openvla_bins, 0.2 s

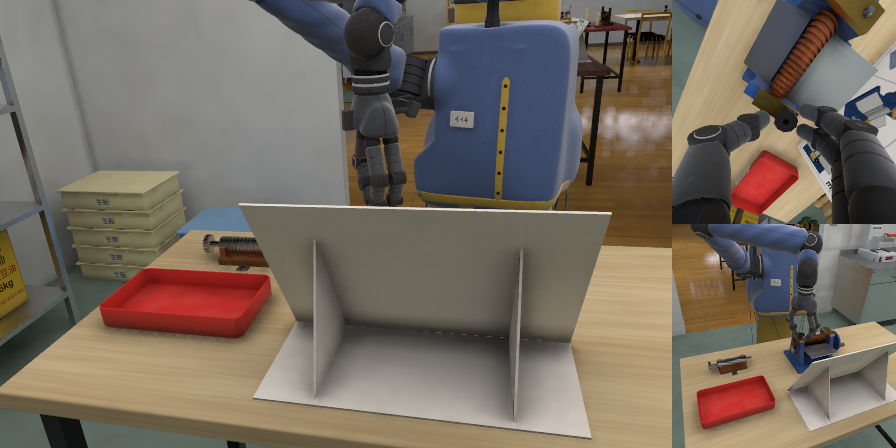R 67 -45 946, 7 93 37, 31 34 -89, 36, tips 0 -30 177, 15 29 178, -15 29 178. Camera 492, -7 -92 -38

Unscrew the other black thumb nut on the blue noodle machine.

128 128 128 130 155 139 60 128 128 128 128 128 128 128 128 128
